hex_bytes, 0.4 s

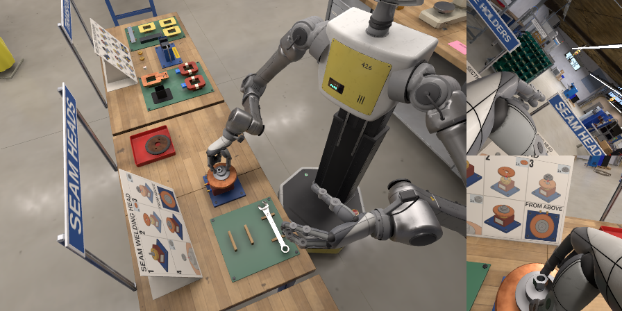R -122 992 678, 7 91 -41, -99 3 -10, 23, tips 14 21 134, 16 72 135, 7 48 67, -11 46 60. L 116 587 293, -77 4 64, 63 -6 77, 104, tips 9 10 133, 25 -112 135, 7 -113 135, -11 -113 131. Base. Camera 1121, -5 80 60, 100 7 0

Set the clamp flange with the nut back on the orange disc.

7D480786D800800800EB380080080C800800800800800800800800800800800800800800800000800800800800800800800800800800800800800800800
